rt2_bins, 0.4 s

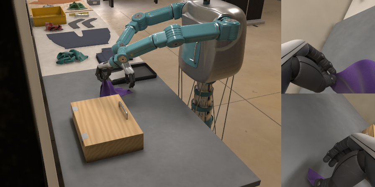R 502 -39 908, 0 1 -100, -13 99 1, 39, tips 15 20 124, 21 74 126, 4 74 126. L 665 -16 977, 13 -12 -98, -73 66 -17, 0, tips 15 -42 122, 21 -55 124, 4 -54 124. Base. Camera 1010 1498 1736, -31 -82 -48, -94 35 0

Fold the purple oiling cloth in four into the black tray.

0 130 129 122 128 128 128 151 128 128 128 128 128 128 128 128 128 128 128 128 128 128 128 255 128 128 128 128 128 128 128 128 128 128 128 128
